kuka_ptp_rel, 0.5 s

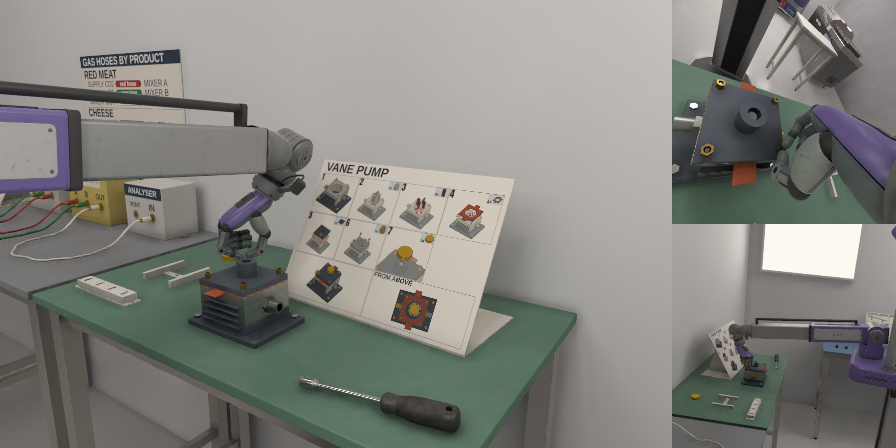R joints -10 84 309 20 -112 -144, 727 167 916, 6 0 -100, -92 39 -5, 0, tips 18 37 103, 20 56 103, 6 35 85, -8 31 77, -18 32 69. Torso joints 700. Base. Camera 192 -652 1235, 67 70 -25, 72 -69 -1

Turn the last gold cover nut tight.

PTP_REL {A1 3.95, A2 -0.51, A3 -85.7, A4 10.46, A5 29.07, A6 51.56}
SET_thumb({thumb_x -0.5, thumb_y 1.1, thumb_z -1.0})
SET_middle({middle_x 0.1, middle_y -0.4, middle_z -1.2})
SET_ring({ring_x 0.0, ring_y 0.1, ring_z -1.5})
SET_little({little_x 0.4, little_y -0.2, little_z -1.1})
